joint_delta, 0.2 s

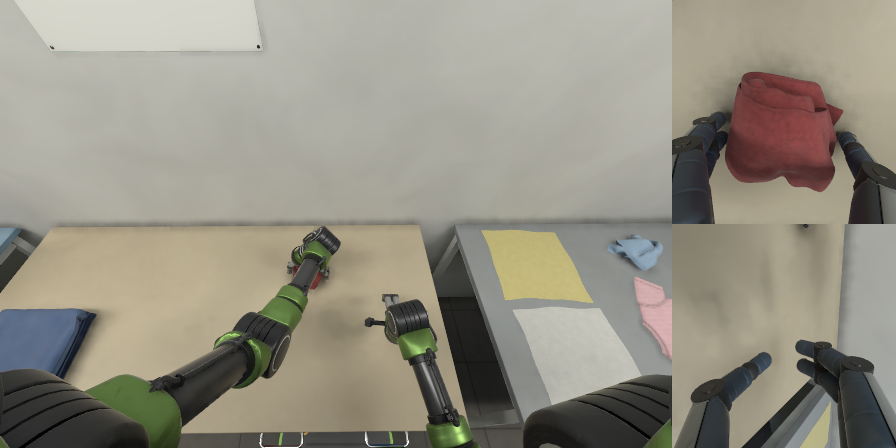R joints -14 -20 117 -1 -92 14, 435 -162 869, 71 0 -71, 71 0 71, 26, tips 0 -22 146, 12 21 147, -12 21 147. L joints -21 25 56 -39 -90 -70, 593 101 799, 7 -2 -100, 9 100 -1, 122, tips 0 70 146, 12 -70 147, -12 -69 147. Torso joints 697. Base. Head 0 52. Camera 109 -1 1697, 62 0 -78, 0 -100 0

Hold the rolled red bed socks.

R500500500500500500501t500500500i500501500m500500500 L501500498500502501501t500500500i500499500m500499499 B500500500 E501500
